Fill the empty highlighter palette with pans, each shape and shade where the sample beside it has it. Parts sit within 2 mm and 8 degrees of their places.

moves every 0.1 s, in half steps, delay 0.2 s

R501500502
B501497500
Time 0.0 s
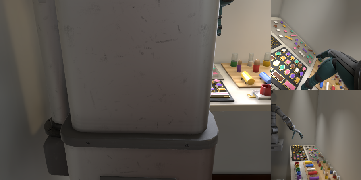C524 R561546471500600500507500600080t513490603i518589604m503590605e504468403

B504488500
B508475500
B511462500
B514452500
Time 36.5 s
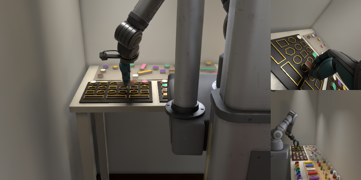C524 R487591474499600500498500600012t513525604i517550606m503551606e544488458

R488516488
R497516495
R500510500500500500500
hold
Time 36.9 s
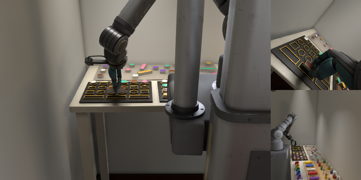C524 R481594467499600500504500600012t513525604i517550606m503551606e537492458

R501502502
hold
hold
hold
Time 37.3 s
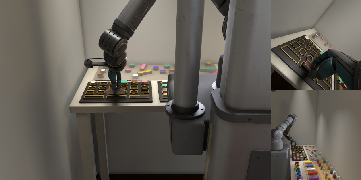C524 R481595467500600500504500600012t513525604i517550606m503551606e536493459

R504502502500498500500
R502504503500496500500
R502510503
R502516503t500508498i500494498m500497499
R503518501t500503499i500498499m500499499
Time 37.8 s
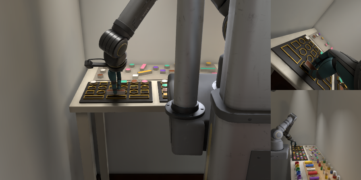C524 R481595467500600500503500600012t513525604i517550606m503551606e536493459

R503514501t500499500i500501500m500501500
R503508501t500499500m500502500
Rt500498500i500502500m500502500
Rt500498500i500503500m500503500
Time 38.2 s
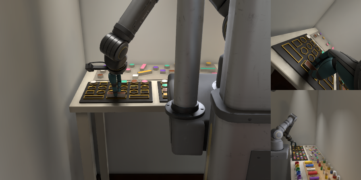C524 R481598468500600500502500600014t513524604i518551606m503551605e535495459

Rt500497500i500504500m500503500
Rt500498500i500505500m500504500
Rt500501500
Rt500501500i500502500
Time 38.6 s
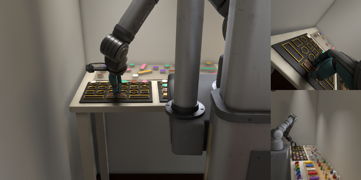C524 R481599468500600500502500600019t513522604i518554606m503554606e535495460

R501488502
R504478502
R512464512
R524456528t500498500i500502500m501502500
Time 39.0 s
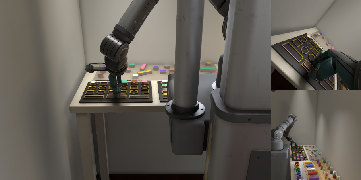C524 R481598468500600500502500600022t513522604i518557606m503557606e535495459

R545462557500502500500t500495500i500505500m501505500
R565472582e566466505
R582486602500504500500e572472508
R591492613e572476508
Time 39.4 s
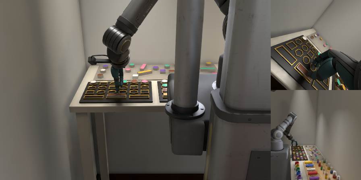C524 R484593471499600500502500600025t512520604i518559606m504559606e540490458

R595496620500504500500e569482506
R598498621e564486506
R598498621502504499500e560492506
R598500621502504499500
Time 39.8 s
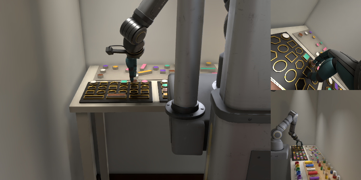C524 R496591488499600500504500600032t512517604i518562606m504562606e551486460

R598498621
R596500618500504500500
R588500608
R577504594
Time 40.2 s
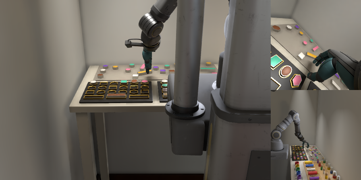C524 R511591507500600500506500600032t512517604i518562606m504562606e560485461

R556506567
R536508541
hold
R508504509
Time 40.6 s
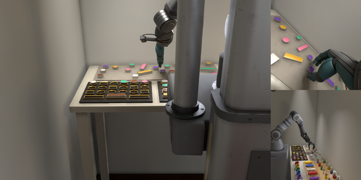C524 R523592523500600500507500600032t512517604i518562606m504562606e566487463

R502502503
R501502502500502500500
hold
hold
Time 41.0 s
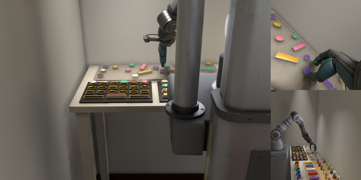C524 R525592525500600500507500600032t512517604i518562606m504562606e567488464

hold
R501512497
R501524497500502500500
R501534497
